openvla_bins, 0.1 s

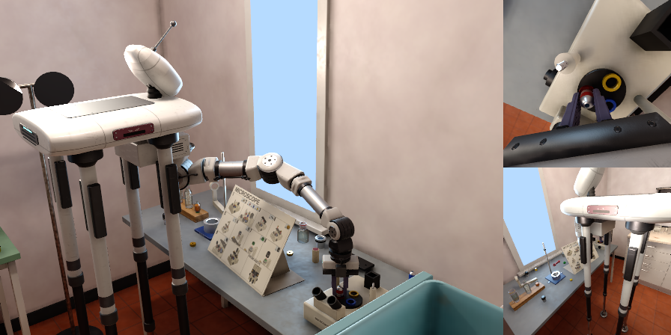R 286 402 1633, 4 94 33, 99 0 -11, 23. Base. Camera 1026, -3 -94 -33

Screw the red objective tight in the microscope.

128 128 128 129 169 142 40 128 128 128
